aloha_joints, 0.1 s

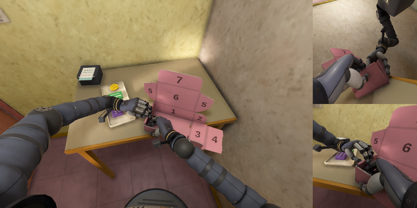R joints 7 20 -50 108 -8 -36 64, 445 51 828, 21 57 -80, 94 11 32, 26, tips 15 24 124, 20 66 123, 4 66 124, -13 68 121, -27 71 110. L joints 56 27 -99 44 3 85 52, 490 75 860, -18 -82 -54, 12 53 -84, 13, tips 15 -40 120, 20 -69 127, 4 -68 128, -13 -74 122, -27 -56 109. Torso joints 739. Base. Head 3 52. Camera 119 5 1443, 61 4 -79, 6 -100 0
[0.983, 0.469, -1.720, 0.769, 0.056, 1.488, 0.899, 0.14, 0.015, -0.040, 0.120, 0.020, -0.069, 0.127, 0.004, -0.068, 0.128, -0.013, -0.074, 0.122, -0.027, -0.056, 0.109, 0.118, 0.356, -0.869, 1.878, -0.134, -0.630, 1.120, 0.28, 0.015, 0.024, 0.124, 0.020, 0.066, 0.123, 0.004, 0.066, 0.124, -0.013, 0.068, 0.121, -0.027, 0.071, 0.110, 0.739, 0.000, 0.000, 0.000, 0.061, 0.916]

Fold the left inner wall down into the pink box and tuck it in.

[0.957, 0.429, -1.724, 0.702, 0.054, 1.500, 0.897, 0.00, 0.019, -0.060, 0.111, 0.020, -0.041, 0.118, 0.005, -0.049, 0.120, -0.012, -0.068, 0.121, -0.028, -0.056, 0.109, 0.144, 0.354, -0.869, 1.858, -0.115, -0.622, 1.117, 0.00, 0.017, 0.046, 0.118, 0.020, 0.061, 0.123, 0.004, 0.062, 0.123, -0.013, 0.065, 0.121, -0.027, 0.067, 0.110, 0.737, 0.000, 0.000, 0.000, 0.061, 0.916]
